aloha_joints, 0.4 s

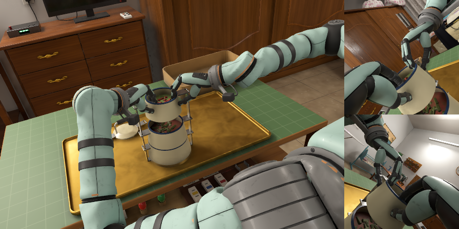R joints 93 37 -75 107 34 -53 95, 532 118 209, 35 45 -82, 64 53 56, 3, tips 13 29 104, 18 46 104, 3 44 105. L joints 42 44 3 104 113 -86 3, 542 192 209, 17 -45 -88, -52 72 -47, 2, tips 13 -32 104, 17 -46 105, 4 -46 105. Torso joints 183. Camera -50 408 600, 75 -35 -56, -48 -87 -11
[0.732, 0.774, 0.049, 1.813, 1.972, -1.509, 0.057, 0.02, 0.013, -0.032, 0.104, 0.017, -0.046, 0.105, 0.004, -0.046, 0.105, 1.628, 0.652, -1.308, 1.874, 0.601, -0.921, 1.659, 0.04, 0.013, 0.029, 0.104, 0.018, 0.046, 0.104, 0.003, 0.044, 0.105, 0.183]

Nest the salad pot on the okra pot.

[0.699, 0.749, 0.048, 1.806, 1.950, -1.492, 0.014, 0.00, 0.016, -0.041, 0.101, 0.017, -0.042, 0.103, 0.004, -0.041, 0.102, 1.577, 0.639, -1.308, 1.870, 0.542, -0.915, 1.661, 0.00, 0.014, 0.036, 0.102, 0.017, 0.042, 0.103, 0.004, 0.041, 0.103, 0.183]
